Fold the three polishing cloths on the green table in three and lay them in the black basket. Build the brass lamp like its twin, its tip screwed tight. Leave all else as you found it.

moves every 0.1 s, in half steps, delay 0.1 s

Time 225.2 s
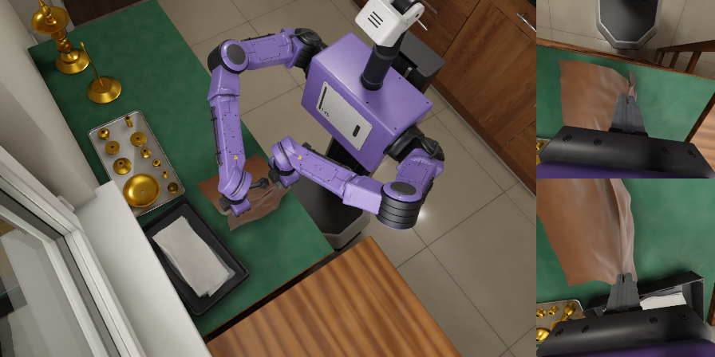C566 R495805359500600500554500416002e489729440 L531805382500600500554500416002e589717332

R529434454 L527434453
R529434454 L527434453e566486482
R527438453 L527436453e563490482
R526440455 L526440455e562494484
R525444456 L525444456
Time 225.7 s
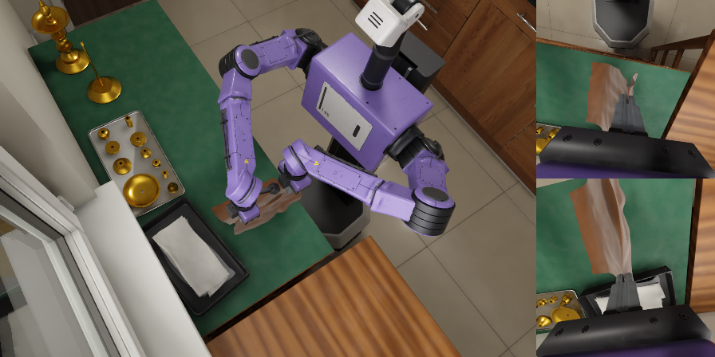C566 R501791349500600500554500416002e498725432 L536791371500600500554500416002e604713327

R524446461499500502500 L524446458
R523448460 L523446460
R523448460 L523448460
R520454463 L520452463
R519460469 L517460468
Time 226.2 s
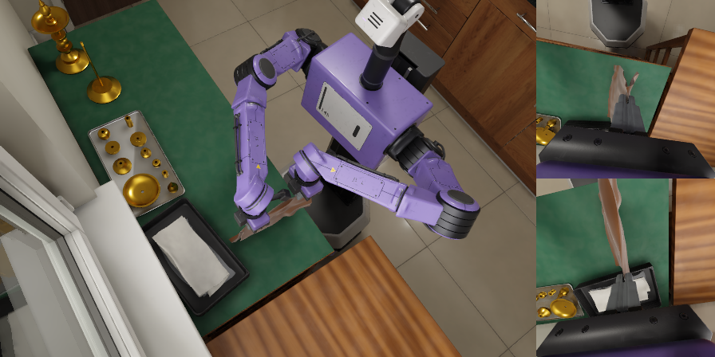C566 R507779339500600500554500416002e508724423 L542779362500600500554500416002e616711326

R511476481 L511474481
R503488492498500499500 L503490492498500499500e502502497
R494506505497500498500 L495506507497500498500
R489518517495500497500 L489518517495500497500
R482528526495500497500 L482528526495500497500
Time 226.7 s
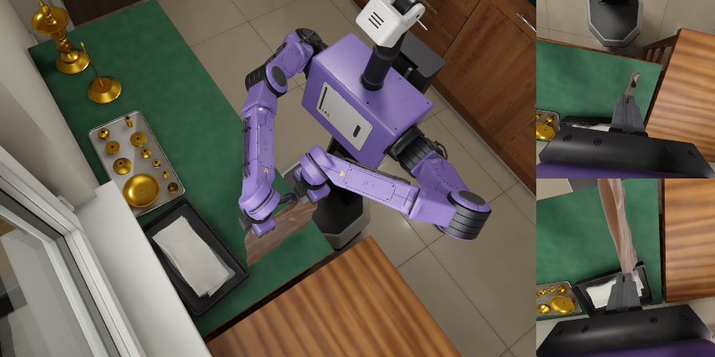C566 R509773335500600499554499416002e513724419 L544774358500600500554499416002e620711325

R480532533495500497500 L479532531495500497500
R479534534495500497500 L479534534495500497500
R480536533495500497500 L480536533
R479538534495500497500 L479538534497500498500e450502512
R477540537 L477542537497500498500e447504514
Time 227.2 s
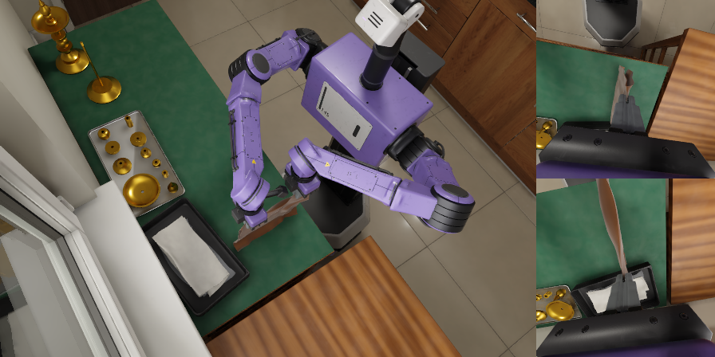C566 R505780342502600495554495416002e502723428 L540780364504600495554494416002e611709328

R475542541497500498500 L475544541e442504518
R471546543498500496500 L472546544496500499500e439504521
R472548544496500495500 L472546544496500499500
R472550544 L472548544496500499500
R472548544497500498500 L472550544497500498500
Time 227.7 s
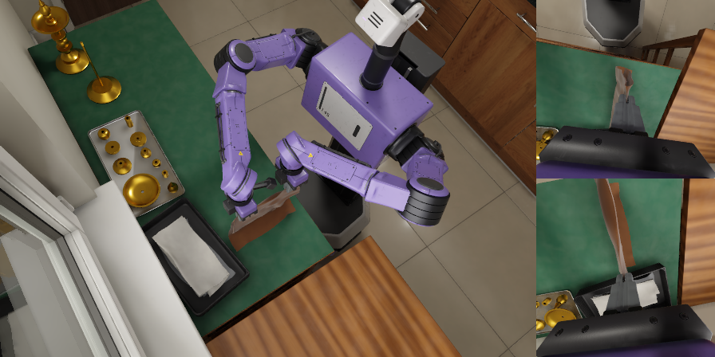C566 R499790350505600493554491416002e492725438 L534790373505600492554491416002e598710333

R470548545497500498500 L472550544497502498500
R472548544495500497500 L472548544497500498500e439518533
R472548544495500497500e471514546 L472546544497500498500e440520534
R473546542495500497500 L473546542494500498500e441522537
R473546542495500497500 L473546542494500498500
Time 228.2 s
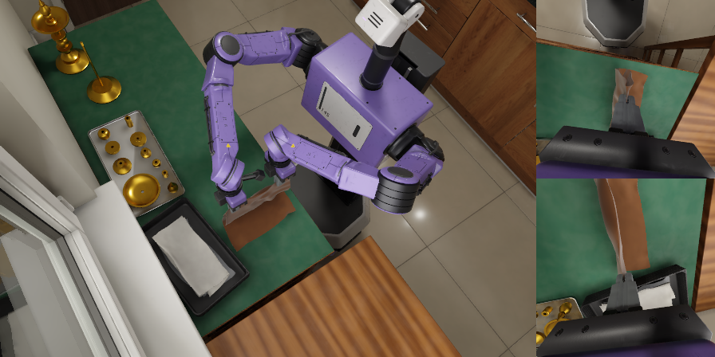C566 R493801360507599489554487417002e484729448 L528801383508599490553487416002e584713340

R473546542495500497500 L473546542494500498500
R472546544495500497500 L472546544495500497500
R473546542495500497500 L473546542
R475544541495500497500 L475544541495500497500
R476544539495500497500 L476542539494500498500e457534541
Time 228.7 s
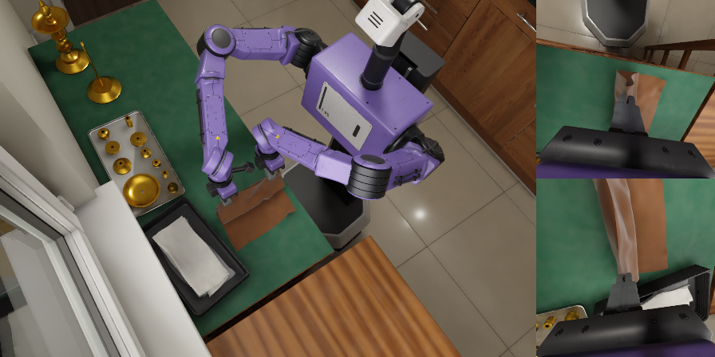C566 R487811369509598486553483417002e479733458 L522811392510598485553482417002e571717351

R476542539495500497500 L476540539494500498500e460534545
R477540537493500495500 L477540537496502499500
R476538535 L478540536497500498500
R478538536495500497500 L479538534495500497500
R479536534495500497500 L479536534495500497500e468546536
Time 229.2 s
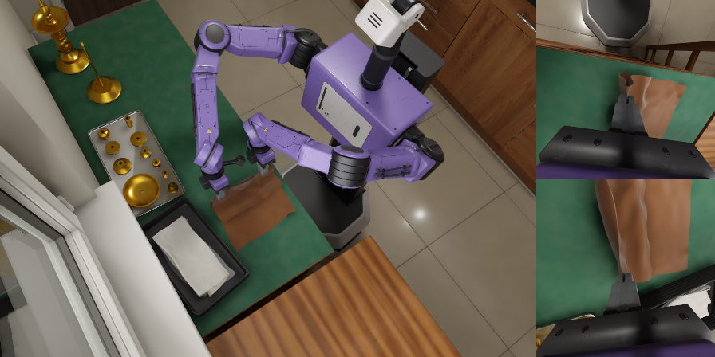C566 R482820378512597481553478418002e475739467 L517820401512597481552478418002e563725361

R477534533495500497500 L479534534494500498500e470556526
R480532530495500497500 L480532533e473560518
R483526525 L485528526497500498500e479552517
R489520519497500498500 L489520517e487536513
L493510510e493520507
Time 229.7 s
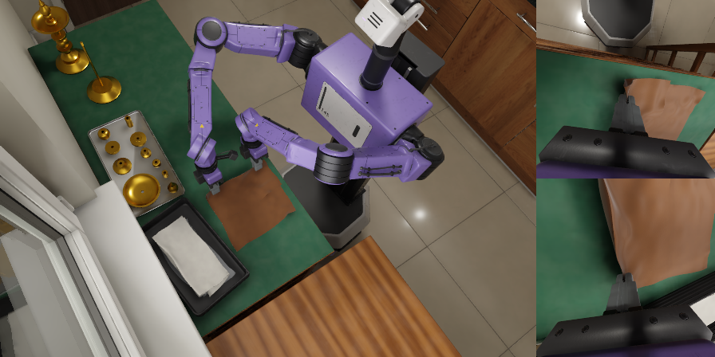C566 R477828385514596478552474419002e474743475 L512828408515596478552473419002e556736367

Le498506503
R500500500
hold
R500500500
R500498500500500500510 L503500499498500499510
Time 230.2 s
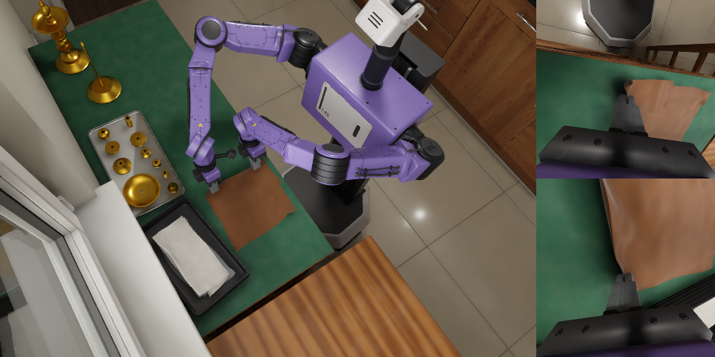C566 R476829386515596477552473419002e474744476 L511829409515596478552473419002e555738368

R500498500502500501506 L502498501499500502506e500506493
R500496500502500501506 L500498500501500503506e501508488
R499498502504500505500 L499496502504500505500e502506482
R497498505505500506504 L498498503507500505500e504502483
R492500512513500509500 L493498510512500508500e506502477
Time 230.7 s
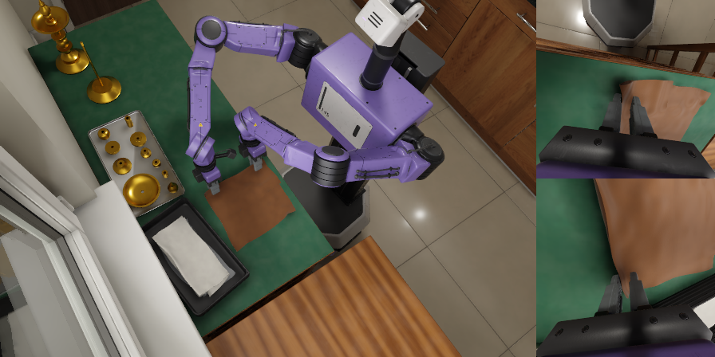C566 R476829386514597478552474419018e474743476 L511829409514597478552474419019e556739366

R488500518518500512504 L490500518518500512505
R485498521523500513500 L485500521521500515500
R487496523521500515505 L485498521523500513506
R490490518518502512500 L488490518519500511500
R495484511515500510507 L494482513515500510507
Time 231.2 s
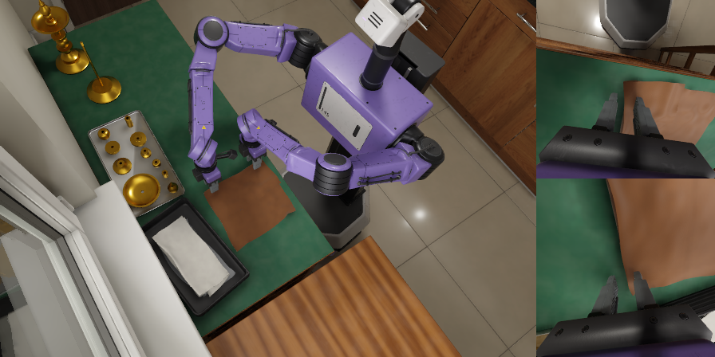C566 R474829390506599491554489416030e475739472 L509829413506599490554489416030e557740361

R500474500513500506500 L502474501510500507500
R506466492509500504503 L507466490508500506503
R510466485505500503500 L510466485e517486468
R511470483 L510472485503500502500e516488472
R507482490502500501500 L507482490
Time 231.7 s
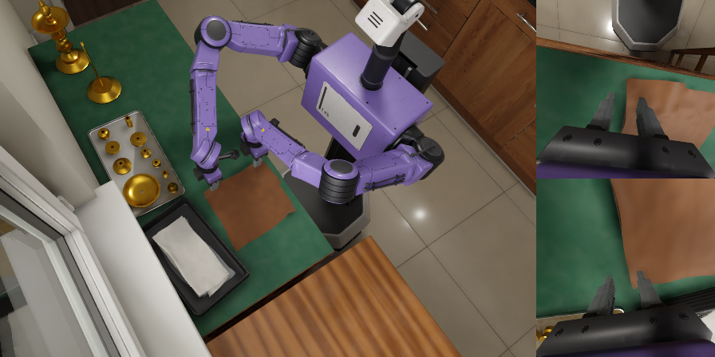C566 R474823390500600499554499416040e477734467 L509823413500600499554499416040e560737355

hold
hold
hold
hold
R508500488500500500505 L508500488500500500505
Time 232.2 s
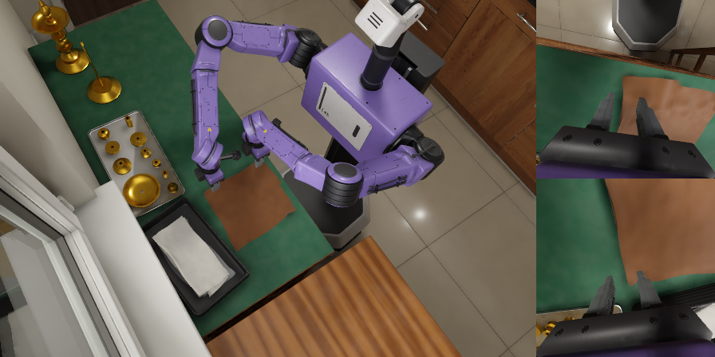C566 R474821389500600500554500416040e477733466 L510821411500600499554499416040e561736353

R516500477500500500514 L516500477502500501514
R526498462 L526500462
R533498452502500501508 L530500453503500499508e528496452
R536498447 L533500448
R536502447 L534500446
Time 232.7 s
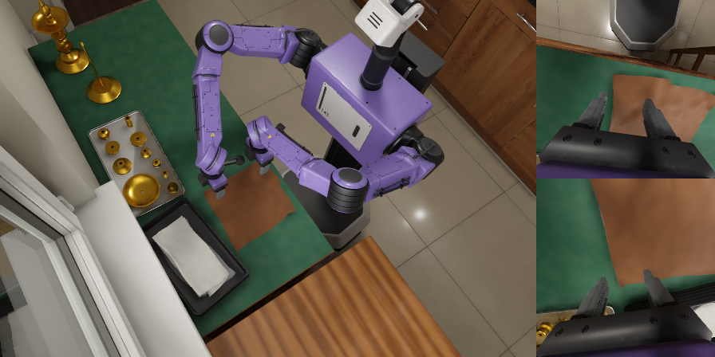C566 R478821383500600500554500416061e478733461 L513821406499600500554500416062e565734347

R534506446 L533506448500500500500
R533512448 L532512449e536500454
R532522449 L531522451e532510457
R528528452 L531530451
R524530461 L525530459500500500500
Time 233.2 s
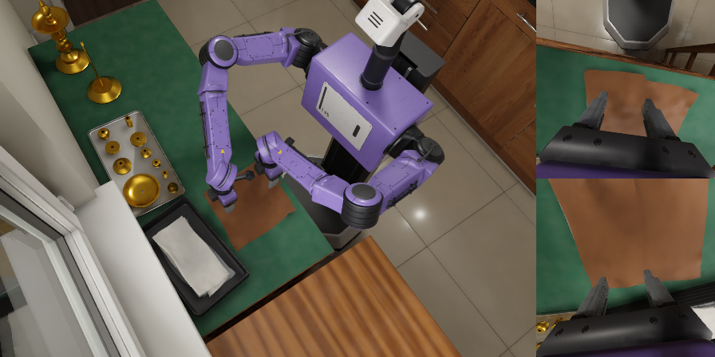C566 R485823372500600501554501416062e481736449 L521823395499600501554501416062e572734337

R518524471 L519524472
R510514485 L510514485
R505506493
hold
hold
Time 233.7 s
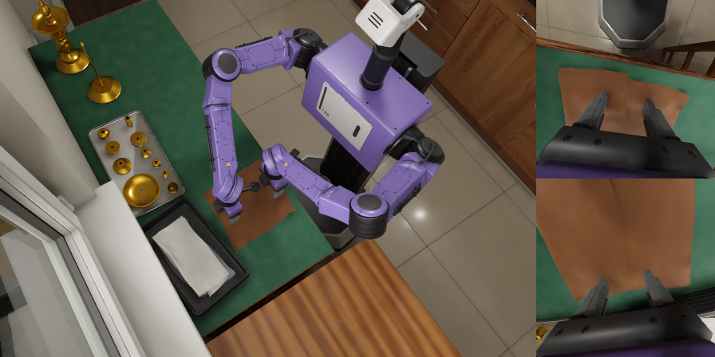C566 R489827366500600501554501416062e484739442 L524827388499600501554501416062e576736332

hold
R500504500 L500504500
R501508498502498501497 L500508500500500500496
R501514498 L501514498
R501518496 L501518498500498500500
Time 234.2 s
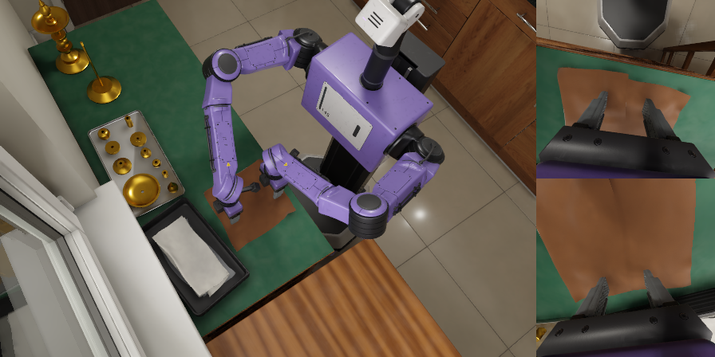C566 R489828366499600501554501416059e484740442 L524828388499600501554501416058e575736333

R502518497500498500500 L501516496
R502514497 L499512497
L500506500
hold
hold
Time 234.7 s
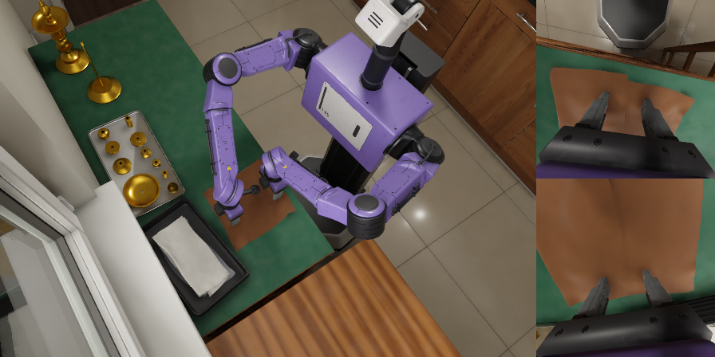C566 R489831365499600501555501417059e484741441 L524831388499600501555501416058e575737333

L500500500
hold
L500500500500500500497
R500504500 L500504500
R500508500 L500506500
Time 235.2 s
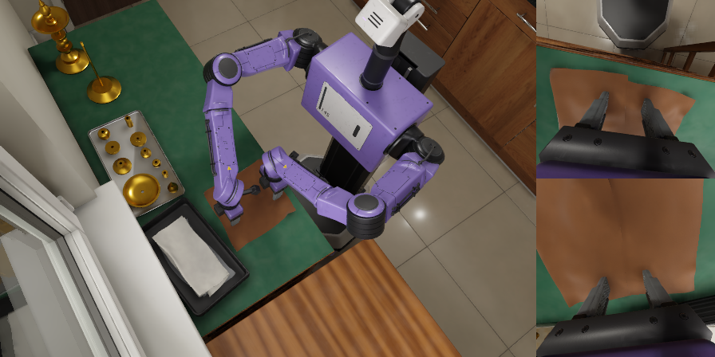C566 R489831365499600501555501417059e484741441 L524831388499600501555501416055e575737333

R500514500 L500510500
R500514500 L500510500
R499516502500500500497 L500512500
R499514502501500498496 L500514500501500498503
R499512502503500499490 L500512500
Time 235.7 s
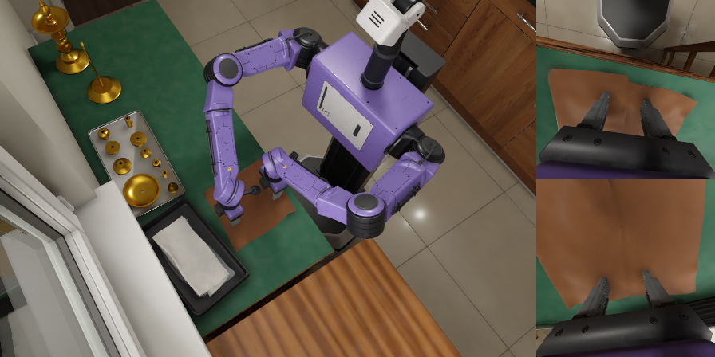C566 R489832365499600501555501417057e484742440 L524832388499600501555501416055e574738333

hold
R499512502501500498508
R499512502501500498500
hold
hold
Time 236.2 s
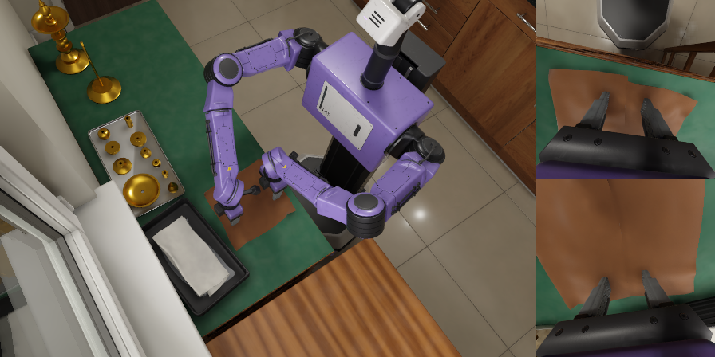C566 R489832365499600501555501416055e484742440 L524832388499600501555501416057e574738333

hold
hold
L501510498
hold
R499512502501500498497 L501510498500500500495
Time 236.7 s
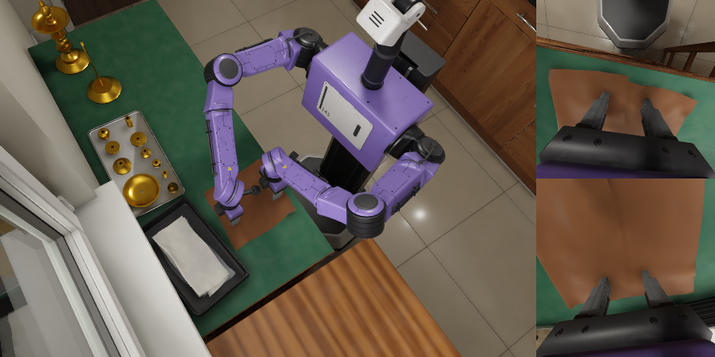C566 R489832365499600501555501416055e484742440 L524832388499600501555501416057e574738333

L500510500
R498512503501500498492 L499510502500500500493
hold
R495512504500500500494 L496510502501500498493
hold
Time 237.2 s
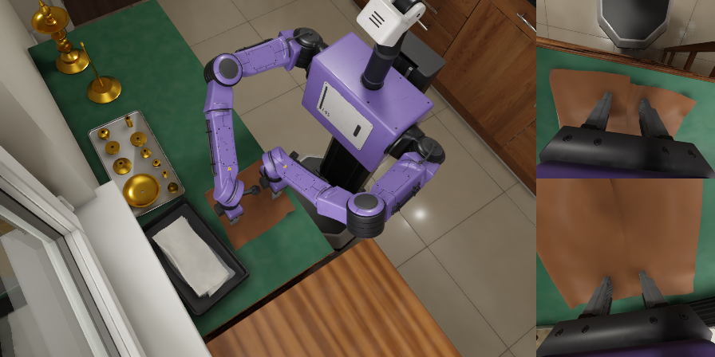C566 R489832365499600501555501416047e484742440 L524832388499600501555501416048e574738333

R497512505501500498494 L496510502500500500495
R495512507
L496510502500500500500
hold
hold
